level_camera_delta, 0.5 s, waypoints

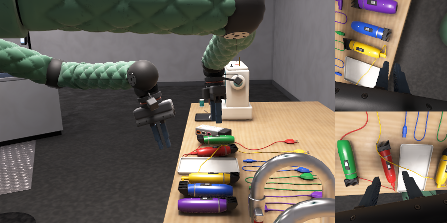R 163 312 1127, 2 99 -13, 14 -13 -98, 47. L -23 318 898, 25 96 -8, -96 26 10, 11. Camera 1213, -1 24 97, 100 4 0

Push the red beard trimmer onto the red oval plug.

R501500498500500500500 L500500500500500500500
